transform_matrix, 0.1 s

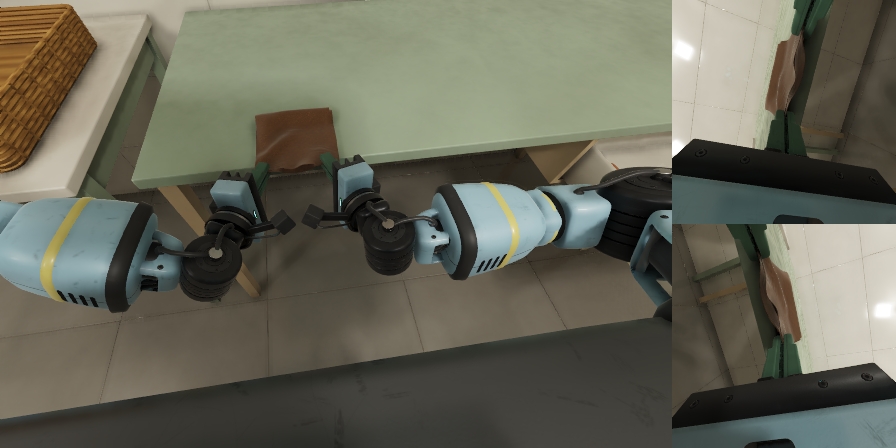R 579 -45 810, 94 30 -15, 16 -1 99, 2. L 575 73 807, 94 -29 -17, -18 -1 -98, 2. Base. Head -8 58. Camera 216 -10 1179, 52 -7 -85, -14 -99 0
right matrix: -0.293 0.159 0.943 0.579 0.955 -0.007 0.298 -0.045 0.054 0.987 -0.149 0.810; gripper: 0.002
left matrix: -0.285 -0.178 0.942 0.575 -0.956 -0.014 -0.292 0.073 0.065 -0.984 -0.166 0.807; gripper: 0.002
base: 0.000 0.000 0.000
head: -0.140 1.014

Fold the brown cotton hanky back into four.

right matrix: -0.293 0.157 0.943 0.580 0.955 -0.008 0.298 -0.045 0.054 0.988 -0.148 0.809; gripper: 0.000
left matrix: -0.286 -0.179 0.941 0.574 -0.956 -0.013 -0.293 0.073 0.065 -0.984 -0.167 0.806
head: -0.139 1.012
